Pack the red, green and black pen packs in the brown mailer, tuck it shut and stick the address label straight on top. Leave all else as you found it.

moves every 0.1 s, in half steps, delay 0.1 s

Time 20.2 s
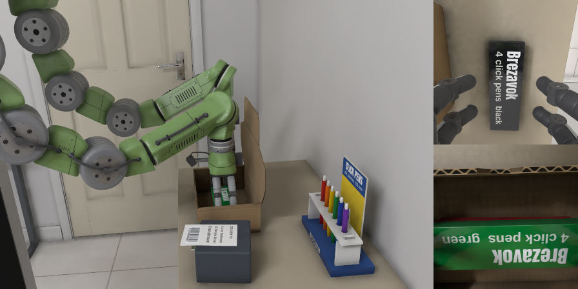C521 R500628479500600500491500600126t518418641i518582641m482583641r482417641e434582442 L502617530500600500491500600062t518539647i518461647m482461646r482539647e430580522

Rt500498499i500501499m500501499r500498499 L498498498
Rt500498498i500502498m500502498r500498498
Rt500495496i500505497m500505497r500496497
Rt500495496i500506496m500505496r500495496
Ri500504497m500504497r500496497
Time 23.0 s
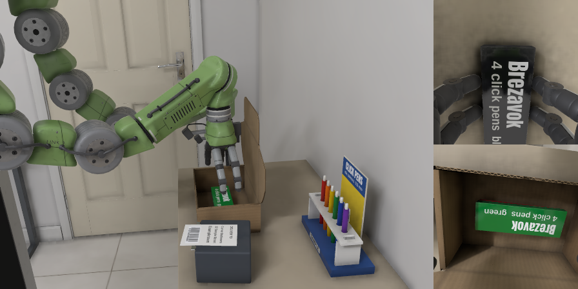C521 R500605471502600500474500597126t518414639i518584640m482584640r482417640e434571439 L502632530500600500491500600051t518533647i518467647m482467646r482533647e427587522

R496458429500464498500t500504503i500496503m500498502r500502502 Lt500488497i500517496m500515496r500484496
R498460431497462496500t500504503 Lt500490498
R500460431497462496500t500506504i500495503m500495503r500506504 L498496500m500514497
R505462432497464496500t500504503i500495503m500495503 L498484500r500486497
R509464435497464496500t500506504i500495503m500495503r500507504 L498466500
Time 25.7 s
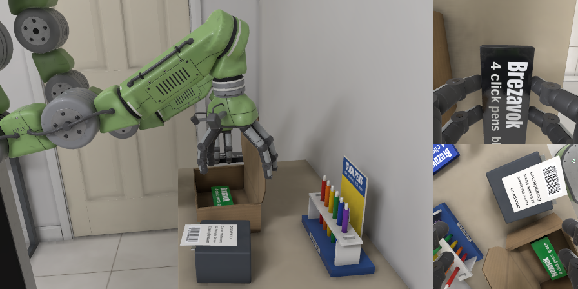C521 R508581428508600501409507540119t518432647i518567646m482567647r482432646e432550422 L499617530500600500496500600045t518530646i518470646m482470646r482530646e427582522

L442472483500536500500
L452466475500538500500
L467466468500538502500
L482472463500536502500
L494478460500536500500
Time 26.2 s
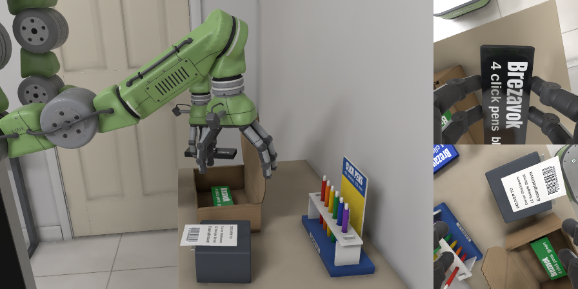C521 R507580428508600501409507540119t518432647i518567646m482567647r482432646e432550422 L486609524500600500529499596045t518530646i518470646m482470646r482530646e414575520

L500484459498538500500
L504488458498538502500
L506490460500536500500
L508492458500536498500
L510496457500536500500
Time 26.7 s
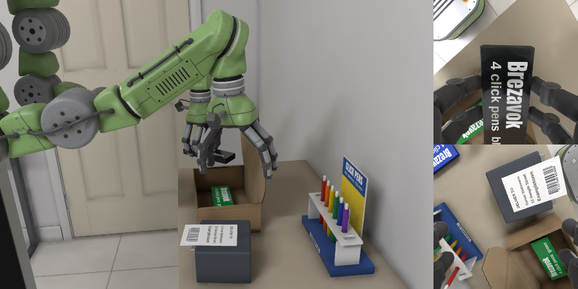C521 R508581428508600501409507540119t518432647i518567646m482567647r482432646e432551422 L487605514500600500558500582045t518530646i518470646m482470646r482530646e415570516

L514498456500538500500
L514500456498538500500
L516500456498536498500
L516502456500536498500
L518504456500536498500
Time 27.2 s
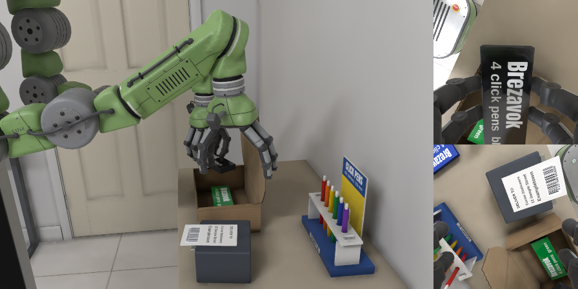C521 R508581428508600501409507540119t518432647i518567646m482567647r482432646e432551422 L490605502499600500583500556045t518530646i518470646m482470646r482530646e419568512

L519506453500536500500
L522510455500536500500
L524516455498538498500
L523528461498532498500
L516546470500522498500
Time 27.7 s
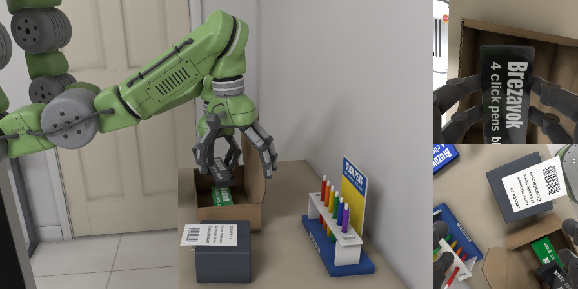C521 R508581428508600501409507540119t518432647i518567646m482567647r482432646e432551422 L497608488499600500598501520045t518530646i518470646m482470646r482530646e426567507

L507554484500512498500
L501548496
L498536500
L496528503
L496518503t500495499i500507499m500507499r500493499
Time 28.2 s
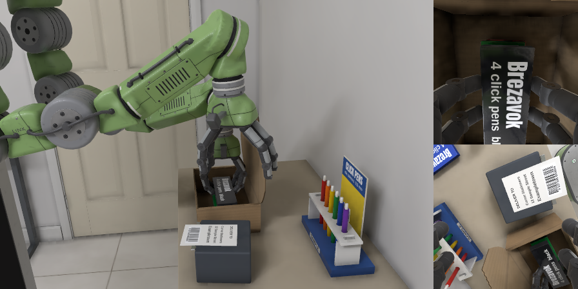C521 R508581428508600501409507540119t518432647i518567646m482567647r482432646e432551422 L500621483500600500600500509045t518530646i518470646m482470646r482530646e427573505

Lt499500500i500501500m500501500r500499500
L498500500t500501500i500499500m500499500r500501500
Lt500502500i500498500m500499500r500501500
Lt500502500i500498500m500498500r500502500
Lt500503500i500498500m500498500r500502500
Lt500506500i500494500m500493500r500507500
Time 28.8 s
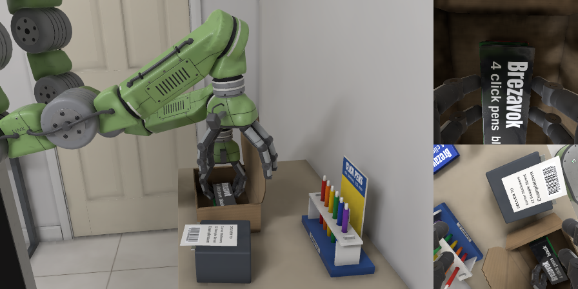C521 R508581428508600501409507540119t518432647i518567646m482567647r482432646e432551422 L500623484500600500600500509050t518533646i518467646m482468646r482533646e427575505

Li500494500r500506500
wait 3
Li500499500
hold
hold
Lt500501500
hold
L498500502
hold
L498498502
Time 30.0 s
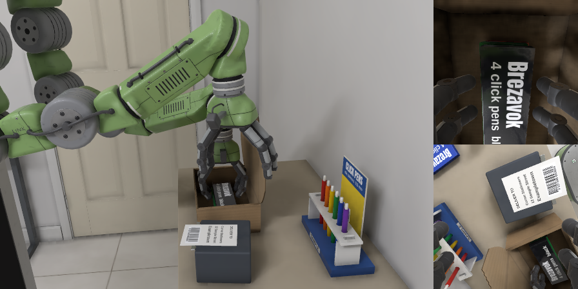C521 R508581428508600501409507540119t518432647i518567646m482567647r482432646e432551422 L500623484500600500600500509063t518540646i518461646m482461646r482539646e427575505

hold
hold
R501498506500496500500t500503500i500497500m500497500r500503500 L498482500
R506496509500492500500t500504501i500494502m500495502r500506502 L496462503i500501500m500501500r500499500
R506494511498492500500t500502500i500498500m500498500r500502500 L487446519t500496500i500506500m500506500r500494500
R507496513498492500500t500503500i500496500m500496500r500504500 L479438539t500498500i500502500m500502500r500498500
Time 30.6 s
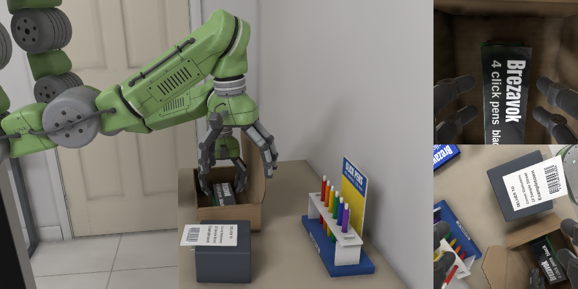C521 R508581428508600501408507538116t518434647i518566647m482566647r482434647e433550423 L500621484500600500600500509063t518540646i518461646m482461646r482539646e427573505

R507494513500490500500 L474440562500500498500t500497500i500504500m500504500r500496500
R507494513500490500500t500505500i500496500m500495500r500504500 L473446581502500498500t500493499i500509499m500509499r500491499
R506494511500490500500t500508500i500496500r500504500 L478456592502500498500t500499500i500501500m500501500r500499500
R506496511498490500500t500505500i500496500m500494500r500506500 L485466599t500496500i500506500m500506500r500494500
R508496511498490500500t500507500i500496500m500496500r500504500 L494472601502500500500t500499501i500499501m500499501r500501501
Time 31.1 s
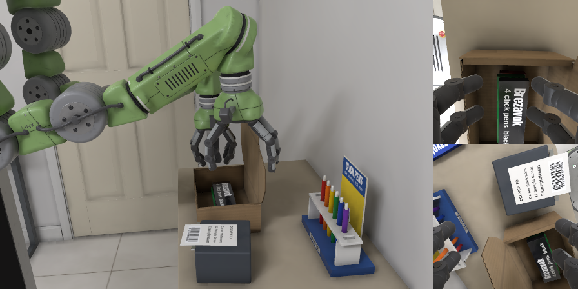C521 R511579432507600501404507529102t518441647i518559647m482559647r482440647e436548424 L494605501503600500600497509048t518533646i518469646m482469646r482531646e420567512

R508496511500492500500t500507500i500494500m500495500r500506500 L501470598502500498500t500497500i500505500m500505500r500495500
R508494511500492498500t500507500i500496500m500496500 L511462594t500499500i500501500m500500501r500500501
R506496511500490500500t500506500i500494500m500494500r500506500 L521452586t500498500i500503500m500503500r500497500
R506496511500490500500t500505500m500496500 L535440564502500498500t500494499i500508498m500508498r500492498
R508496509500490500500t500505500i500494500m500494500r500506500 L549430539t500496500i500503500m500503500r500497500
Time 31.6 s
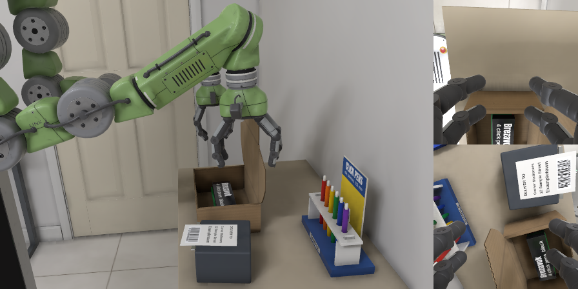C521 R514579435507600501402506520085t518451647i518553647m482553647r482448647e439546425 L496595527504600500599496509044t518531646i518471646m482471647r482529647e422560521

R508494509500490500500t500505500 L557430501t500499500i500501500m500501500r500499500
R508496509500492500500t500505500i500493500m500494500r500506500 L558438464t500497499i500505499m500505499r500495499
R508496509498492500500t500505500i500495500 L549454441t500499500i500501500m500501500r500499500
R506496509498490500500t500505500i500493500m500494500r500507500 L538468433i500501500m500501500r500498500
R506494509500490500500r500505500 L524480446t500496500i500505499m500505499r500495499
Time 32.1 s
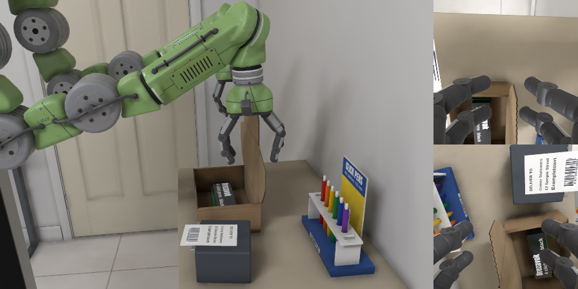C521 R517578438506600500401506511069t518459647i518544647m482545647r482455647e442544427 L512579526504600500599496509033t518526645i518477645m482477646r482523646e437545521

R506494509500490500500t500505500i500493500m500493500r500507500 L515488462t500497501i500499501m500500501r500501501
R506494511500490500500t500505500m500495500 L507494482t500498500i500504500m500504500r500496500
R507496513500490500500t500505500i500493500m500493500r500507500 L499496496t500500501i500497501m500497501r500503501
R506494511500490498500t500505500
R506496511500492500500t500506500i500495500m500493500r500507500
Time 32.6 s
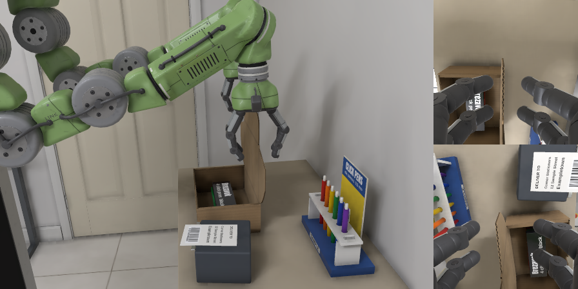C521 R519577440505600501400505501054t518466647i518536647m482537647r482463647e445542428 L516576517505600501599495509028t518523646i518479646m482479646r482521646e441542517

R506494511500492500500t500506500i500495500 Le492482502
R508494509500490500500t500506500i500495500m500494500r500505500
R506496509500490500500t500505500i500494500m500494500r500506500 Le494484499
R504496507500492500500i500494500m500494500r500506500e507500503 Le496484501
R501498504t500502499i500498499m500497499r500502499
